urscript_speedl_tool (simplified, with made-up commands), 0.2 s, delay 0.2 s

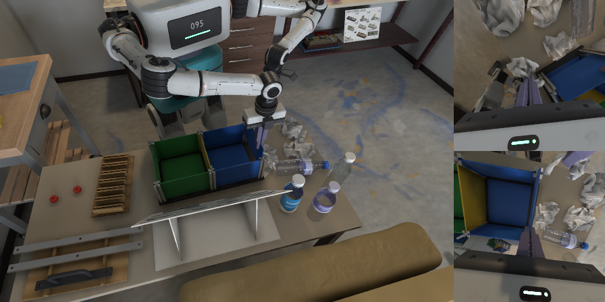R 122 699 582, -1 100 -1, 96 1 28, 3. L 137 736 779, -19 97 -17, -7 -19 -98, 2. Base. Camera 1616, 1 79 62, 100 -1 0

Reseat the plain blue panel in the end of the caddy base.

right: speedl(in_tool([0.000, 0.000, 0.000, 0.00, 0.00, 0.00]), a=5)
right: rq_move(255)
left: speedl(in_tool([-0.007, 0.003, -0.021, 0.00, 0.00, 0.00]), a=5)
left: rq_move(255)
set_base([0.000, 0.000, 0.00])
